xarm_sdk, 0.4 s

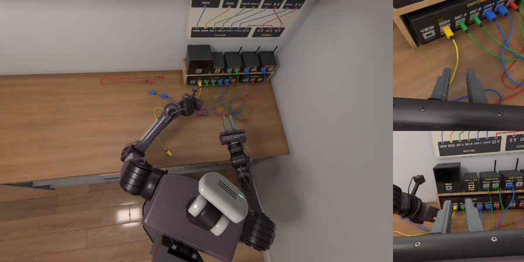R 489 0 260, 83 56 -8, 56 -83 0, 20. L 613 191 92, 71 -4 -70, -6 -100 0, 25. Base. Camera 42 93 1149, 34 2 -94, 39 -91 12
right.set_servo_cartesian([488.9, -0.1, 260.0, 176.9, -85.1, 37.0])
right.set_gripper_position(156)
left.set_servo_cartesian([613.1, 191.2, 92.2, -179.8, -45.3, -3.5])
left.set_gripper_position(190)
base.move(0.0, 0.0, 0.0)

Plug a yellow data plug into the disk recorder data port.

right.set_servo_cartesian([488.9, -0.2, 259.6, 176.6, -85.1, 37.2])
left.set_servo_cartesian([556.8, 195.0, 91.6, -180.3, -45.3, -21.0])
base.move(-0.1, 0.0, 0.0)
